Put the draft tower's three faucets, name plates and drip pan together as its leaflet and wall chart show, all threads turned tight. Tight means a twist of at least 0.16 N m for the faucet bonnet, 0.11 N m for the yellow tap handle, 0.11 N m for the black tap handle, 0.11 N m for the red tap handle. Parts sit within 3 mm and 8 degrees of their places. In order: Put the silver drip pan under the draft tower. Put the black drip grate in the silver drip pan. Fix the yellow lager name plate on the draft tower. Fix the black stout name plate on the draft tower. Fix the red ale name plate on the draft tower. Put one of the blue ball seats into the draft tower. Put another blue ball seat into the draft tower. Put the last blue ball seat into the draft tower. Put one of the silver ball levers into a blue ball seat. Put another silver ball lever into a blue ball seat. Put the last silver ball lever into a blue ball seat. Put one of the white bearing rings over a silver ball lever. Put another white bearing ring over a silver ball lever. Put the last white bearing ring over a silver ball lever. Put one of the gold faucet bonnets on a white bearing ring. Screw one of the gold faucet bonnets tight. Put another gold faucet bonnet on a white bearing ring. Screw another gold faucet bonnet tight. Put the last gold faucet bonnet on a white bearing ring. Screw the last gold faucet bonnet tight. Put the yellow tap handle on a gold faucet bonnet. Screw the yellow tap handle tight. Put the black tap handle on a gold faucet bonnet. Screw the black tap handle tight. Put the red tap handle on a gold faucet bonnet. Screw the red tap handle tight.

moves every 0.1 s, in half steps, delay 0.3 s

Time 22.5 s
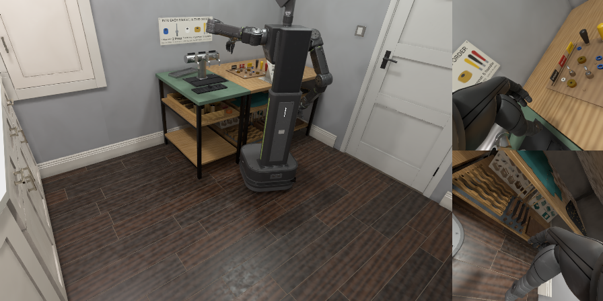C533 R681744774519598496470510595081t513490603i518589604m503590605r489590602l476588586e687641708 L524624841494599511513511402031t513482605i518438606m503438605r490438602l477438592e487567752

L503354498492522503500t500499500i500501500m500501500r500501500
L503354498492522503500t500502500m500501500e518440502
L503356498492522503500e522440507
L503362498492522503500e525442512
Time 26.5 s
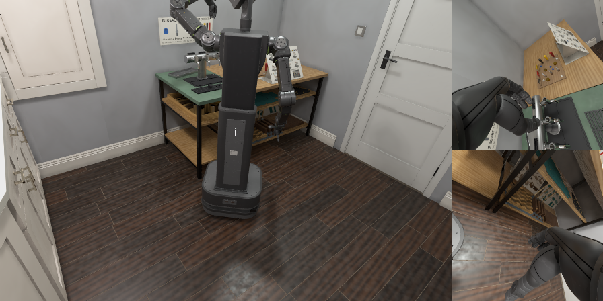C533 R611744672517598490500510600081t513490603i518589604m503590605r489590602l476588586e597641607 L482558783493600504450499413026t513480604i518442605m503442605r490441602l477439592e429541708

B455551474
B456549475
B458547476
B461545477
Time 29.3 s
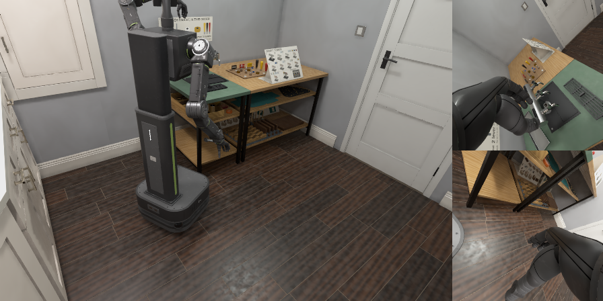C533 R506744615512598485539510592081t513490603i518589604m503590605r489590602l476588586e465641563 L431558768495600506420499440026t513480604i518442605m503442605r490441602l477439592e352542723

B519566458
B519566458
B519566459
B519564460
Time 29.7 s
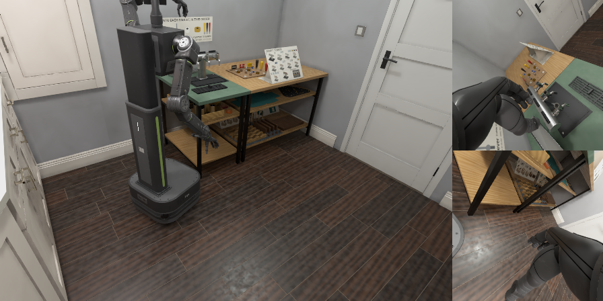C533 R488744625511598483548510587081t513490603i518589604m503590605r489590602l476588586e445641575 L429559785495600507414499449026t513480604i518442605m503442605r490441602l477439592e347542745

B518562461
B516558463
B515554466
B514549469
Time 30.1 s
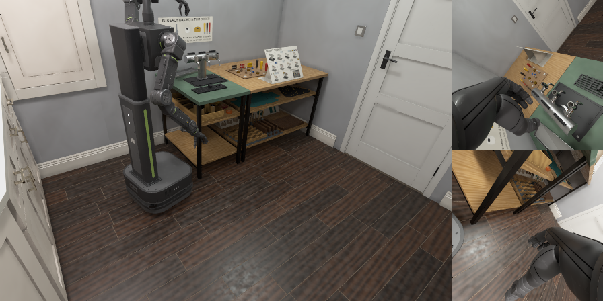C533 R467744640508598482560510579081t513490603i518589604m503590605r489590602l476588586e414641599 L430559807496600507408499461026t513480604i518442605m503442605r490441602l477439592e343542782

B512544472
B510538476
B508531480
B507524485
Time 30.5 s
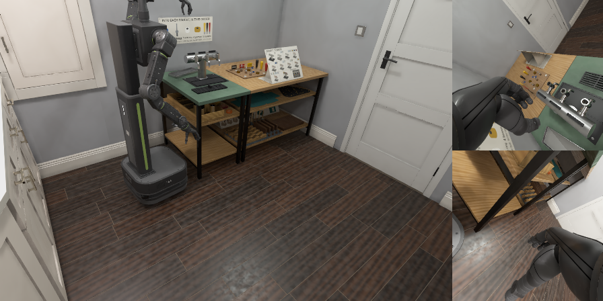C533 R454744651506598481567510574081t513490603i518589604m503590605r489590602l476588586e401641613 L433559821497600507405499469026t513480604i518442605m503442605r490441602l477439592e344541800

B505517489
B502510494
hold
hold
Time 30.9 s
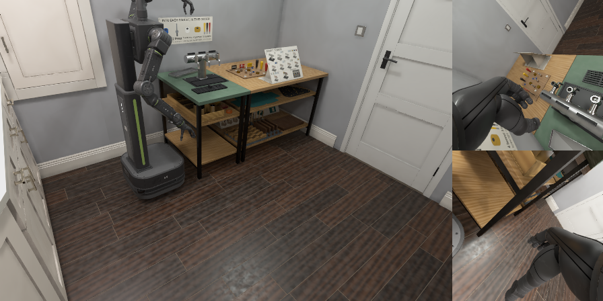C533 R445744660505598481572510569081t513490603i518589604m503590605r489590602l476588586e389641626 L435559831498600508403499476026t513480604i518442605m503442605r490441602l477439592e345541817

hold
hold
hold
hold
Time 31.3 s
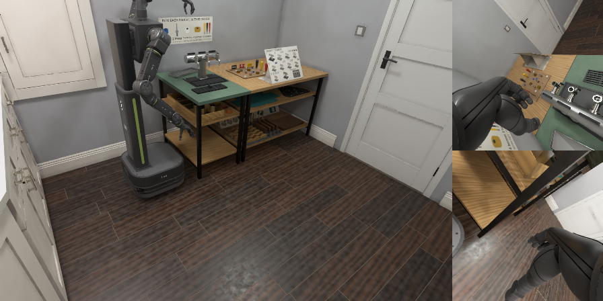C533 R444744661505598481572510569081t513490603i518589604m503590605r489590602l476588586e388641626 L436558832498600508403499476026t513480604i518442605m503442605r490441602l477439592e345541818

hold
hold
L500498498500508502500e501494496
L498502500501518506500e505490495
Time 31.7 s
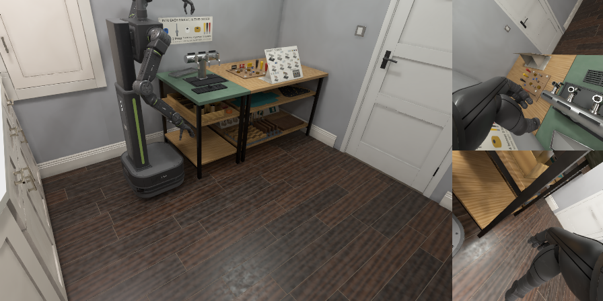C533 R444744661505598481572510569081t513490603i518589604m503590605r490590602l476588586e388641626 L436559832498600508403499476026t513480604i518442605m503442605r490441602l477439592e345542818

L497526506499528510500
L494558513499534512500
L492594519499534512500
L491616523499532510500e493548523
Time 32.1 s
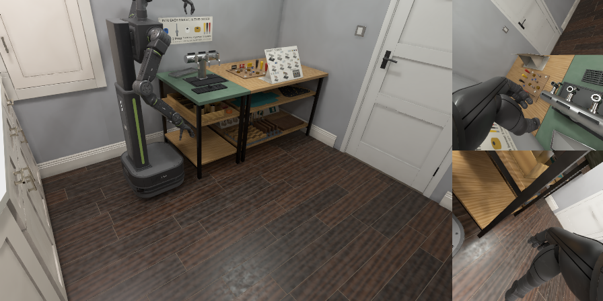C533 R444744661505598481572510569081t513490603i518589604m503590605r489590602l476588586e388641626 L436559832497600508402498480026t513480604i518442605m503442605r490441602l477439592e345541817

L489628526499528508500e489550522
L489632524499524508500
L489634524499520506500
L489632524499518506500
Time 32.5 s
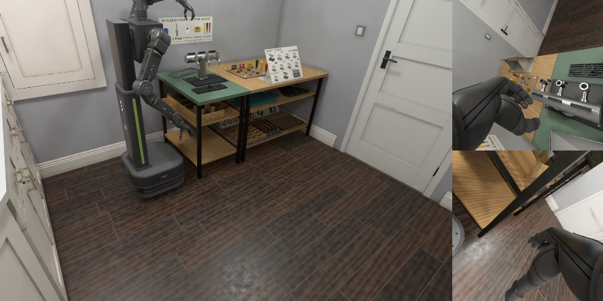C533 R444744661505598481572510569081t513490603i518589604m503590605r489590602l476588586e388641627 L435572835491599509400491500026t513480604i518442605m503442605r490441602l477439592e346547820

L489632524501516506500
L489634524501516506500
L491634521500516504500
L491634521500516504500e511546511
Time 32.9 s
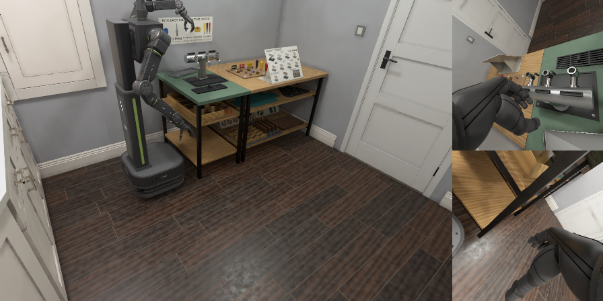C533 R444744661505598481572510569081t513490603i518589604m503590605r489590602l476588586e388641626 L433595839488599509402487513026t513480604i518442605m503442605r490441602l477439592e344556824

L489632522500514504500e517546510
L489632522500514504500e521542507
L489632522501516506500
L491632523501518506500
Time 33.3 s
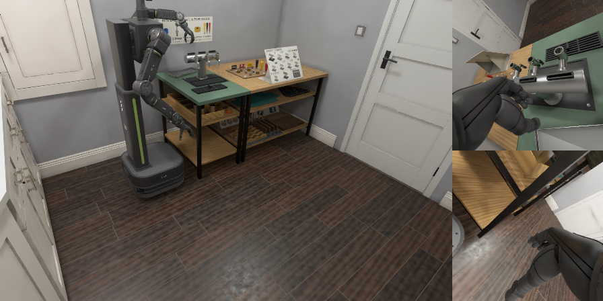C533 R444744661505598481572510569081t513490603i518589604m503590605r489590602l476588586e388641626 L432618844486598510404484522026t513480604i518442605m503442605r490441602l477439592e345565826

L491632521501520506500
L491632521501522506500
L490626519501524506500e550562496
L492616517499524508500
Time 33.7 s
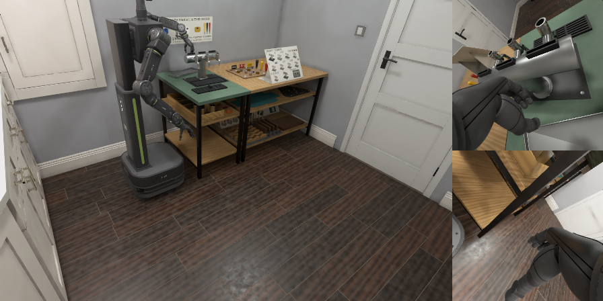C533 R444744661505598481572510569081t513490603i518589604m503590605r489590602l476588586e388641627 L430644849483598512408480532026t513480604i518442605m503442605r490441602l477439592e352575827

L494598515501524508500
L495578511501524508500
L497556506501522508500
L498536502501518506500
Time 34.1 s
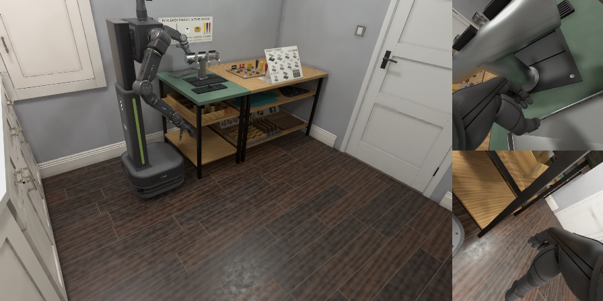C533 R444744661505598481572510569081t513490603i518589604m503590605r489590602l476588586e388641626 L428663852481597513413477543026t513480604i518442605m503442605r490441602l477439592e359584827

L498520500500512504500
hold
hold
hold
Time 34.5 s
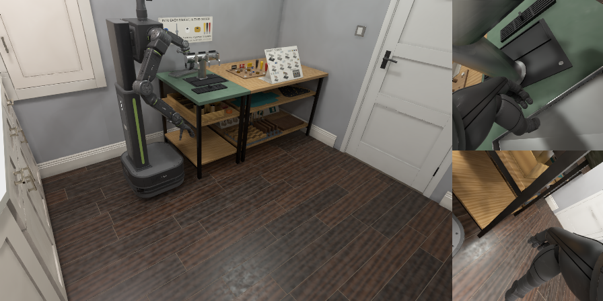C533 R444744661505598481572510569081t513490603i518589604m503590605r489590602l476588586e388641626 L427674854478596515421473555026t513480604i518442605m503442605r490441602l477439592e366592825

hold
L504512498
L505528495502502500500
L505542495
L504544498
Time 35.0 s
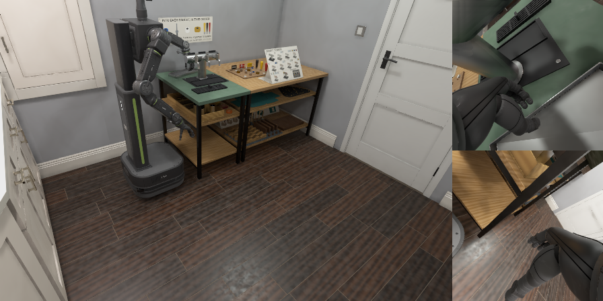C533 R444744661505598481572510569081t513490603i518589604m503590605r489590602l476588586e388641626 L427675854478596516422472556026t513480604i518442605m503442605r490441602l477439592e367593824

L502536498
L500528498
L498520498
hold
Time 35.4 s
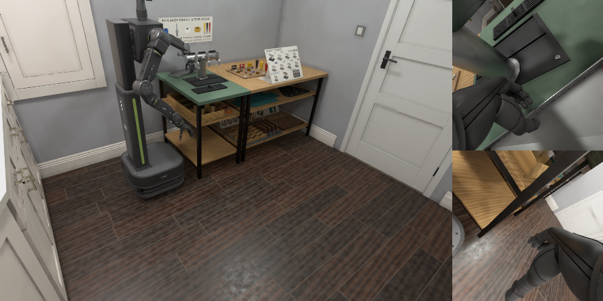C533 R444744661505598481572510569081t513490603i518589604m503590605r489590602l476588586e388641626 L428682854478596517423472557026t513480604i518442605m503442605r490441602l477439592e371599822

L500504498
hold
hold
hold
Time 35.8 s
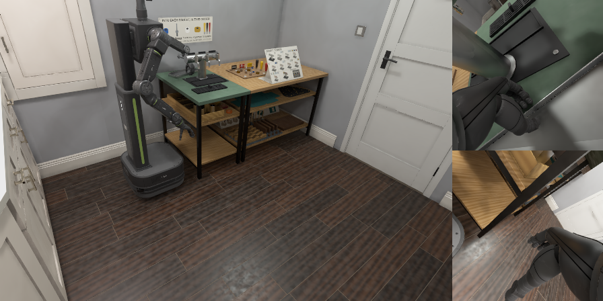C533 R444744661505598481572510569081t513490603i518589604m503590605r490590602l476588586e388641626 L428685854478596517423472557026t513480604i518442605m503442605r490441602l477439592e372601821

Lt500496500i500505500m500505500r500505500l500505500
hold
Li500505500m500505500r500505500l500505500
Lt500497500i500505500m500505500r500505500l500505500
Lt500497500i500505500m500505500r500505500l500505500
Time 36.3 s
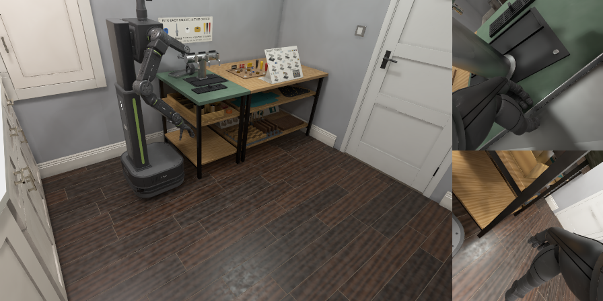C533 R444744661505598481572510569081t513490603i518589604m503590605r489590602l476588586e388641626 L428686854478596517423472557019t513478604i518446605m504445605r490444602l477443592e372601821

Lt500497500i500505500m500505500r500505500l500505500
Lt500497500i500506500m500505500r500505500l500505500
Lt500496500i500506500m500505500r500505500l500505500
Li500504500m500503500r500506500l500505500
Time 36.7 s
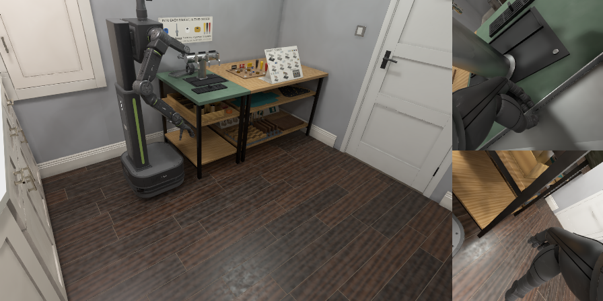C533 R444744661505598481572510569081t513490603i518589604m503590605r489590602l476588586e388641626 L428686854478596517423472557012t513475604i518451605m504450605r490450602l477448592e372601821

Lt499496500i500500499m500499499l500504500
Lt499496500
Lt500499500i500502499m500501500l501503500
Lt501488495i499510497m500505499r500503498l501505500
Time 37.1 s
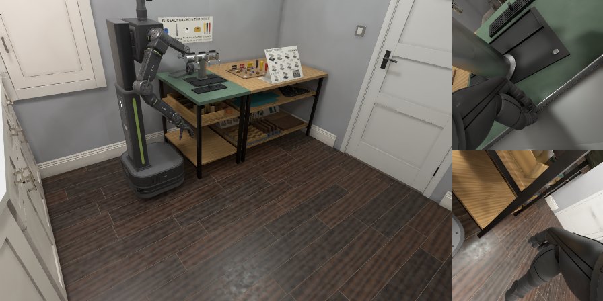C533 R444744661505598481572510569081t513490603i518589604m503590605r489590602l476588586e388641626 L429686854478596517423472557003t513471604i518456606m503455605r489456603l476454592e372601821

Lt503476488i499516494m500509497r501505498
Lt504469482i498519490m501509495r501506497
Li499518491m501507496
Lt505469483i500519491m501507496l501502499
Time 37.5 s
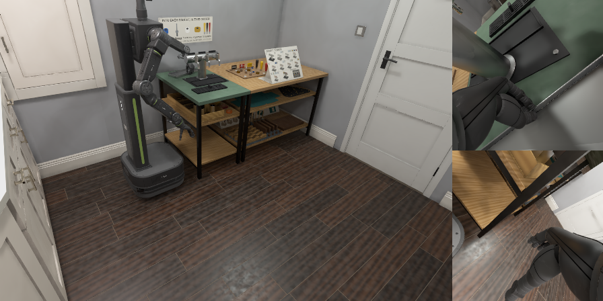C533 R444744661505598481572510569081t513490603i518589604m503590605r489590602l476588586e388641626 L428686854478596517423472557000t513469604i517457605m503456605r489457603l477459592e372601821

Li498518491
L498498498500500500500
Lm499506497l500501500
hold
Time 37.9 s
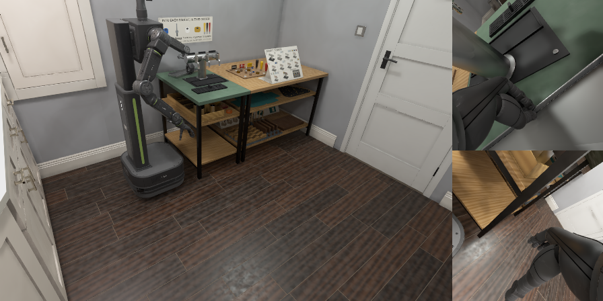C533 R444744661505598481572510569081t513490603i518589604m503590605r489590602l476588586e388641626 L428686854478596517423472557000t513469604i518458605m505457604r489458602l477460592e372601821

hold
hold
hold
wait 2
L500496498
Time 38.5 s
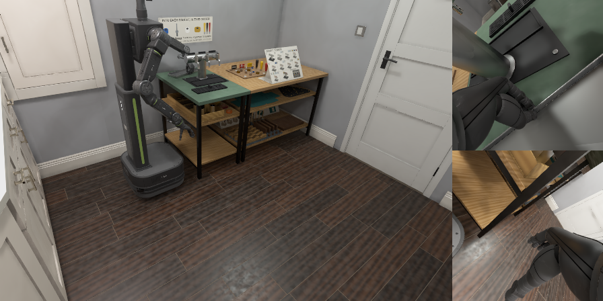C533 R444744661505598481572510569081t513490603i518589604m503590605r489590602l476588586e388641626 L428686854478596517423472557000t513469604i518459605m503458604r489458602l477461592e372601821

L500492498
L500484498
L500476498
L500470498r501503499l501501499
L498466498e489470509
L500468498t503469482i497519490
L500476498
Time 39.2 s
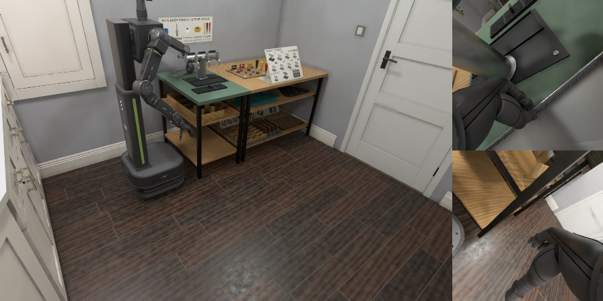C533 R444744661505598481572510569081t513490603i518589604m503590605r489590602l476588586e388641626 L428684854478596517423473557000t513469604i518458605m503457604r489458602l477461592e371600822

L500486498
hold
hold
hold
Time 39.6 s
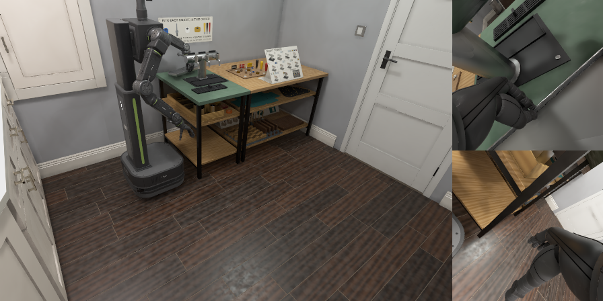C533 R444744661505598481572510569081t513490603i518589604m503590605r489590602l476588586e388641626 L428679854478596517423473557000t514469604i518458605m503458604r490459602l478462591e370595823

L500468498500492502500
L500442498502486502500
L500424498502482502500
L500424496502484502500i497520489r500502499
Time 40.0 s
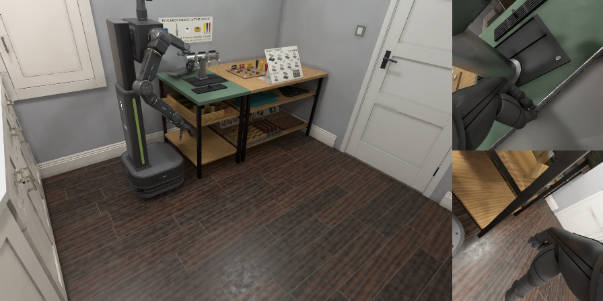C533 R444744661505598481572510569081t513490603i518589604m503590605r489590602l476588586e388641626 L428679854478596516423473557000t514469604i518458605m503458604r490459602l478462591e369595823

L500426496500486502500
L501428496500486502500
L501428496500486500500e481454506
L501426494500484500500
